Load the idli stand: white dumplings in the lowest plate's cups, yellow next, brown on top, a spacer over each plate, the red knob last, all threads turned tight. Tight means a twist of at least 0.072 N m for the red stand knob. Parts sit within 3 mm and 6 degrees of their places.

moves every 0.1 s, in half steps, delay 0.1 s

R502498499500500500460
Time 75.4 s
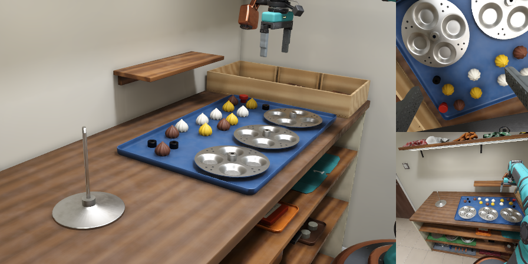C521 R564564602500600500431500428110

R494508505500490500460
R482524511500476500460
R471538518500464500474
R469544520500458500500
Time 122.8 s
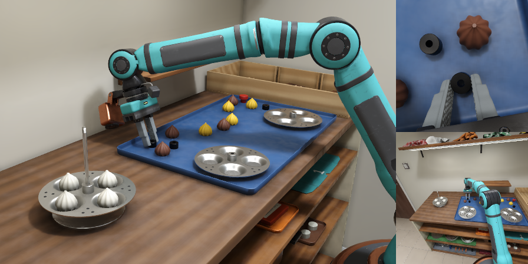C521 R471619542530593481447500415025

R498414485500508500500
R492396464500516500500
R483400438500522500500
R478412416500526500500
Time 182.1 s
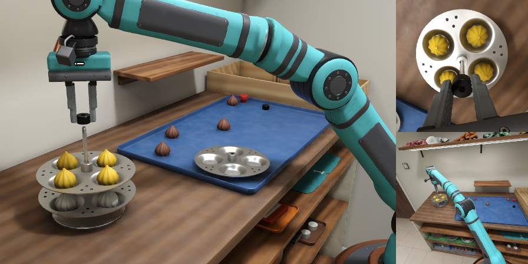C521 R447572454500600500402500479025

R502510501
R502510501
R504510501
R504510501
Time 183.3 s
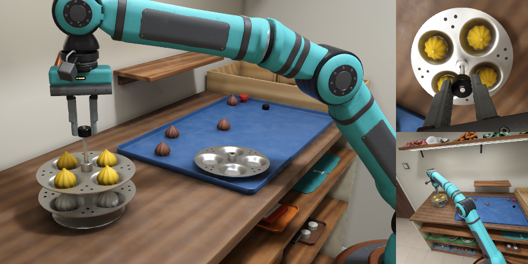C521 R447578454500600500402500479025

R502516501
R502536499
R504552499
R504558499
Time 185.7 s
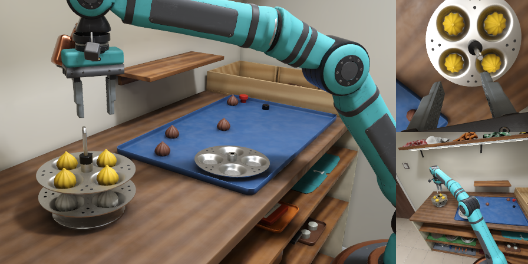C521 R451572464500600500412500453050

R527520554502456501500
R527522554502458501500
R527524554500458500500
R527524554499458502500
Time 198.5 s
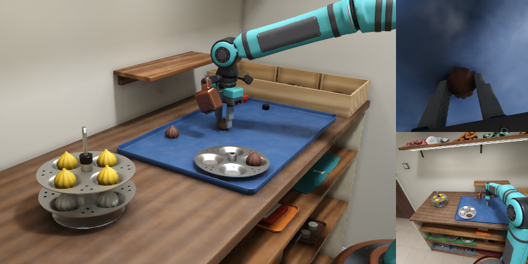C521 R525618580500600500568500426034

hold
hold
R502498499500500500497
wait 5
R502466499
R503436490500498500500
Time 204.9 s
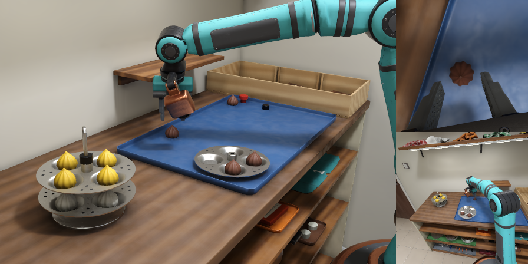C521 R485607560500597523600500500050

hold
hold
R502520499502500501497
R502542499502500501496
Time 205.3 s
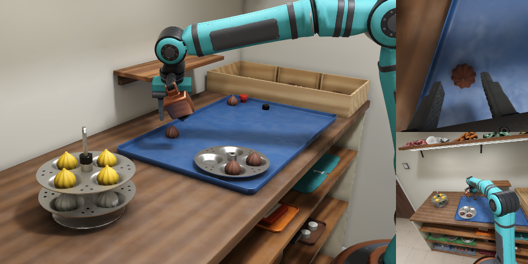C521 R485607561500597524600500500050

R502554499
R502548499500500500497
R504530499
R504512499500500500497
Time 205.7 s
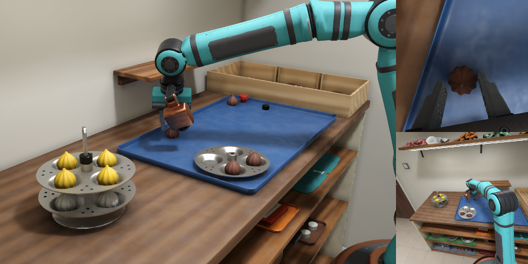C521 R485616561500597525600500500043

R502498501
R502496501500500500497
hold
hold
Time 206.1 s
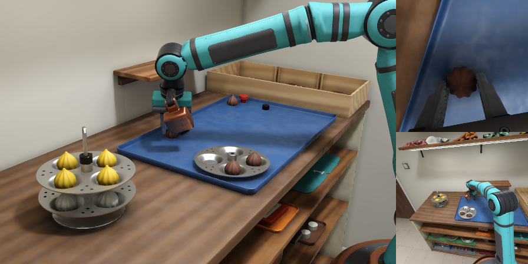C521 R485617560500597525600500500038

hold
R502496501500500500497
hold
hold
hold
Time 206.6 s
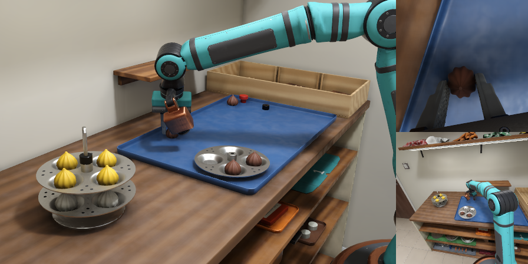C521 R485617561500597525600500500035

hold
hold
hold
hold
hold
R502496501500500500497
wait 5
R505464497
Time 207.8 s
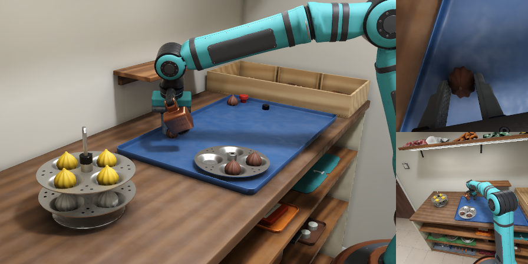C521 R485617561500597525600499500033

R513430491500498500500
R538416470499492502500
R568428449500486500500
R590452431500484500500
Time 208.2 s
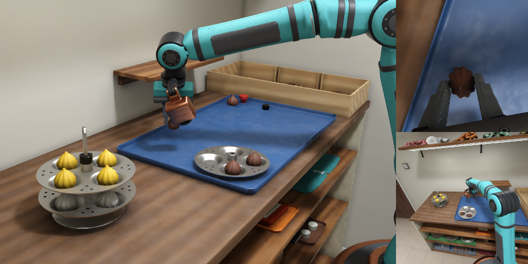C521 R487608559500597525600499502033

R598472425500482500500
R601490422500482500500
R601494422498482499500
R601498422498482499500
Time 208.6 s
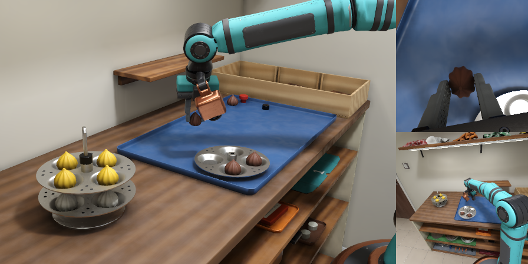C521 R504602545497597525599500513033

R599502423498482499500
R587512433498484499500
R569520446498488499500
R541518469
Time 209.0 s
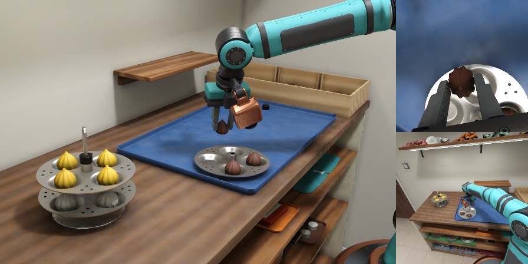C521 R522603531494597524597500525033

R519508487
hold
R502496501500500500500
hold
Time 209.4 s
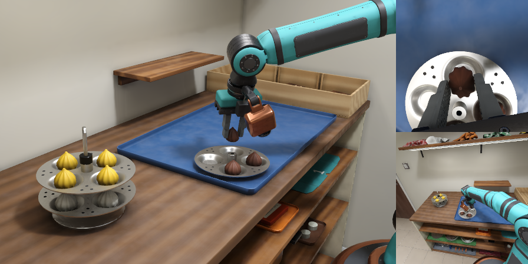C521 R527606528494597523596500527033

R502500499
R504520499
R504540499500498500500
R502550499
R502546499
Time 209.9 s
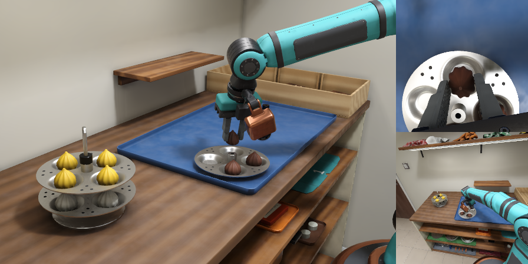C521 R527609527494597523596500528033

R502528501
hold
hold
hold
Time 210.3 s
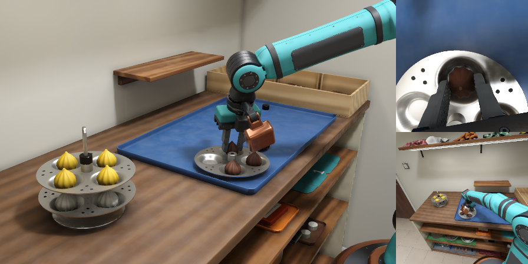C521 R527616527494597523596499528033

R502498499499500502518
hold
hold
R502496501
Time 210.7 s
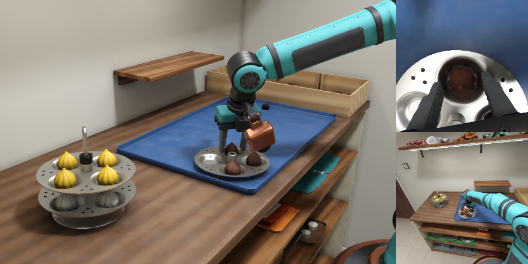C521 R527616527493597523596500528051

R501492502
R502466507
R505440518
R508432550
R510446585
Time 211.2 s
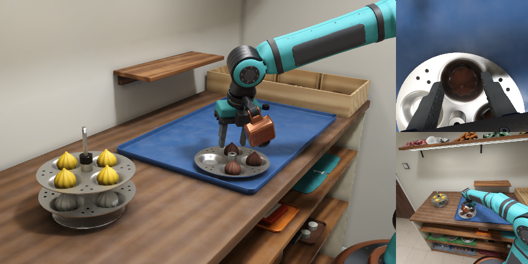C521 R527611529493597523596500528051

R512468610
R514484619
R513492621
R513494623
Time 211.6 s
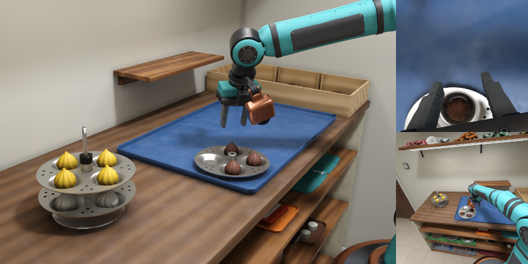C521 R529604546493597522596500529051

R513496623
R513498623
R513498621
R515498622
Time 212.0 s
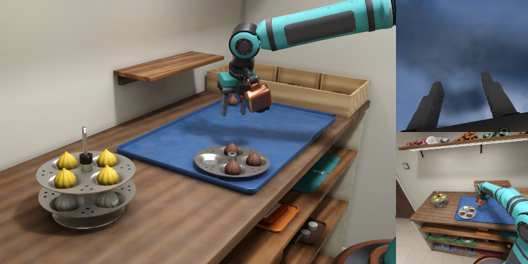C521 R531603569493597522596501529051

R515496624
R513498623
R513498623
R513498621
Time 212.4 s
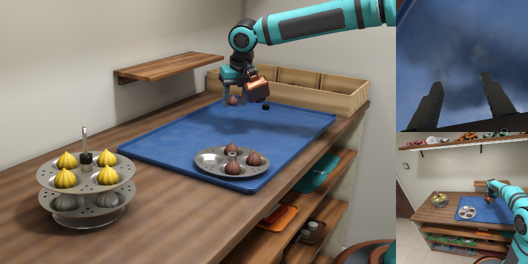C521 R533603592493597522596501529051

R513498621
R513496621
R513498623
R513498623
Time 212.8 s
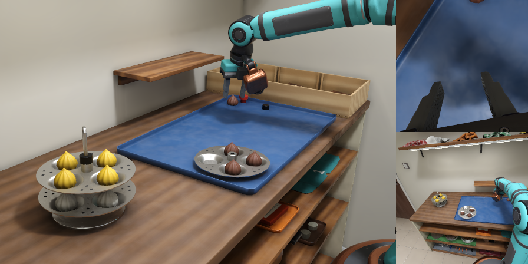C521 R535603614493597522596500529051

R511502622
R513506617
R511514602
R509522580
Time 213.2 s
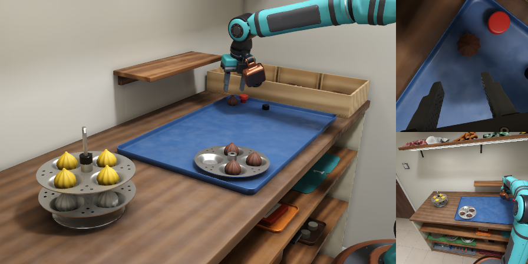C521 R537603637493597522596501529051

R505516545
R503506518
hold
R502498499
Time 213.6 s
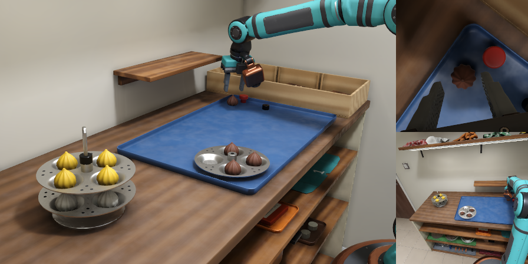C521 R538607648493597523596500529051

hold
hold
hold
R499498498
hold
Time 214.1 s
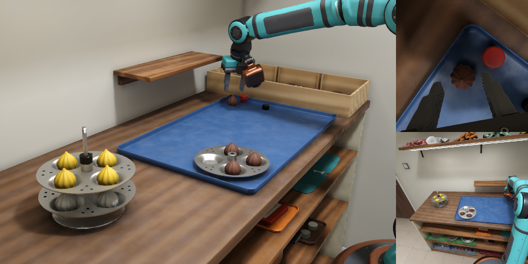C521 R538607648493597523596500528051

hold
hold
R501520496500500500497
R502540494
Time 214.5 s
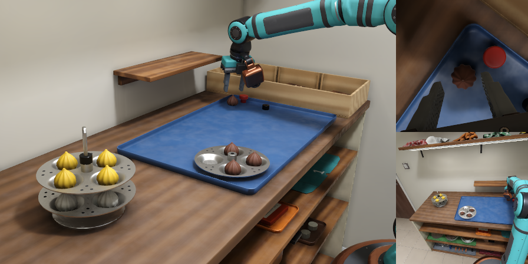C521 R538607648493597523596500528051

R502554494501500498497
R503548497
R502530499500500500497
hold
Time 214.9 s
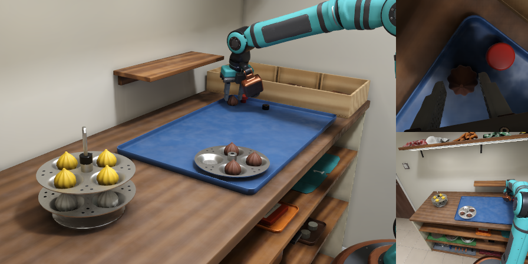C521 R538616647494597523596499528042

R502500499500500500497
hold
R501498498
hold
hold
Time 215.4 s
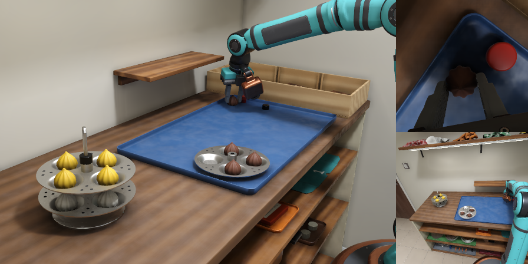C521 R538617647494597523596499528039

hold
R501498498499500502497
hold
hold
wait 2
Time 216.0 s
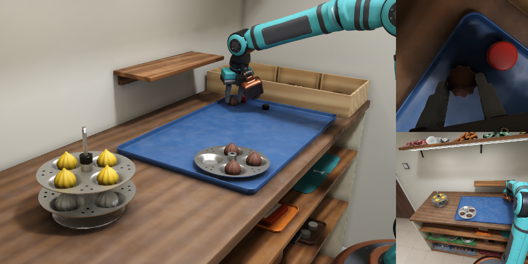C521 R538617647493597523596500528036

hold
R502498501502500501497
hold
hold
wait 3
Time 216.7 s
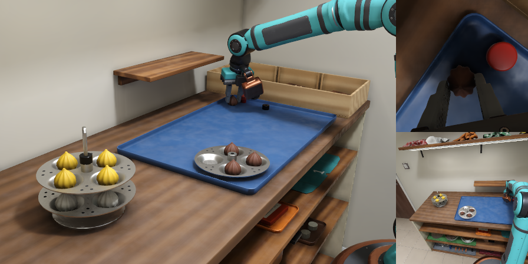C521 R538617647493597524596500528034

R500464494500502500500
R498432485500504500500
R493416454500512500500
R486430421500520500500
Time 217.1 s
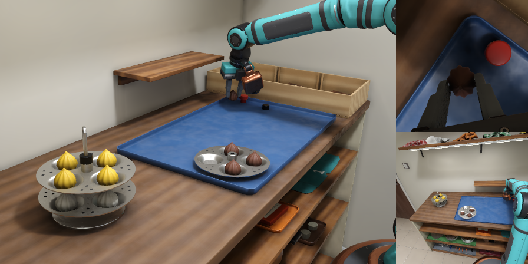C521 R537610646493597524596500527034

R480454394500526500500
R478476380500530500500
R477490376500530500500
R477496376498530499500
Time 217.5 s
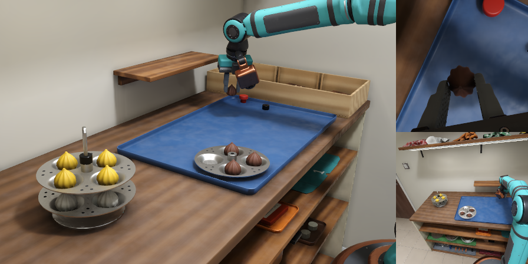C521 R534602626498597525600500510034

R477498376498528499500
R477496376498528499500
R478498374500528500500
R478498374499530502500
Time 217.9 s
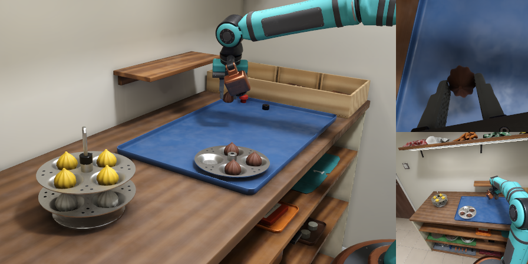C521 R529602603503597525600499491034

R478498374499530502500
R477496376498528501500
R477498376498528499500
R477498376498528499500
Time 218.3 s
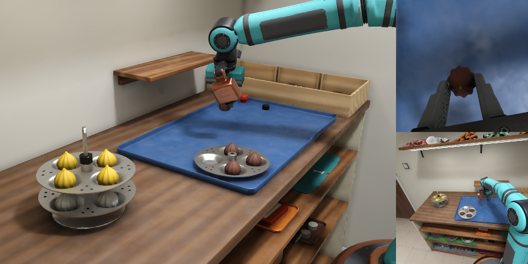C521 R525602580507597524596500472034

R476498373498530499500
R476498373498530501500
R478498374498530501500
R477498376498528501500
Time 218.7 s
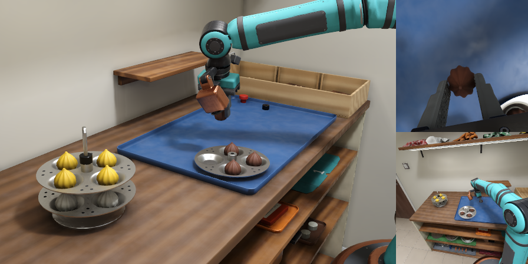C521 R520602557511597522589500454034

R477496376498528499500
R478498374498528499500
R478502374500530500500
R477506378499528502500
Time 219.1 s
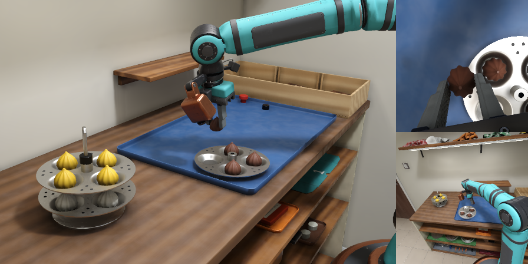C521 R516602533515597520579500439034

R480514394498526501500
R484522416498522501500
R490518449498514499500
hold
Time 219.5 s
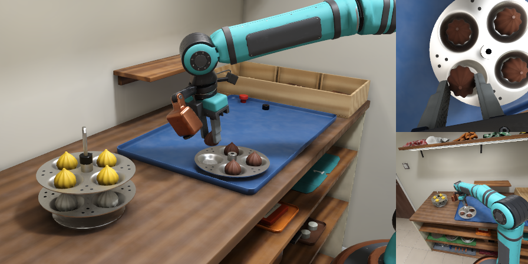C521 R512605515518597517568500427034

hold
hold
hold
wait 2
R504498501
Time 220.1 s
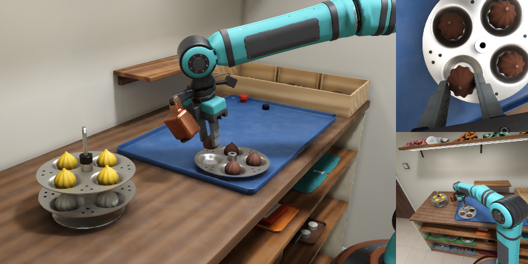C521 R512605513518597516567500426034

hold
hold
hold
R502520501
R502540501
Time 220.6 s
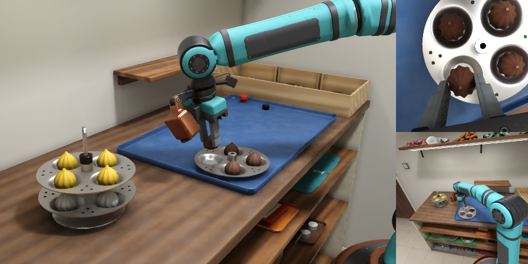C521 R512606514518597516567500426034

R502552501
R504546499
R502528499499500502500
hold
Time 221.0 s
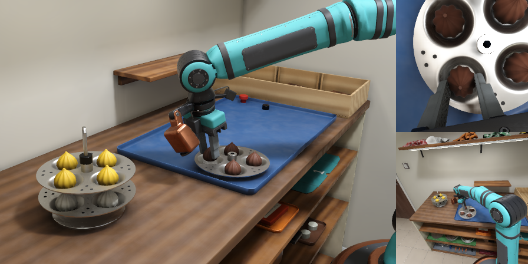C521 R512615514519597516567500426034

R502500501
hold
hold
R502496501500500500517
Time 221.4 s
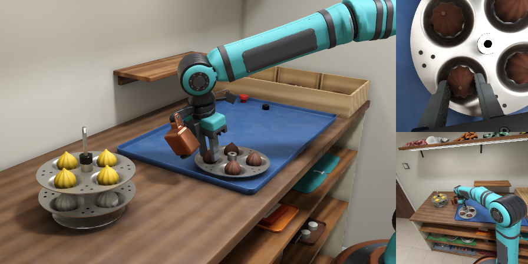C521 R512616514518597516567500426034

hold
hold
hold
R504492499
R506466500499500502500
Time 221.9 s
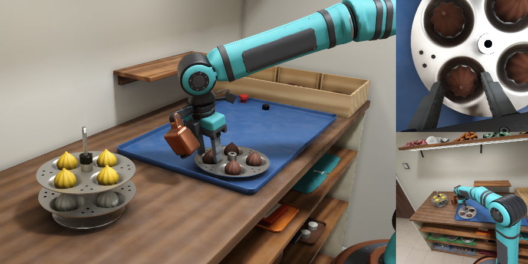C521 R512616514518597516567500426051

R515440498496500505500
R542436498490500514500
R568452498481500521500
R576484498477500527500
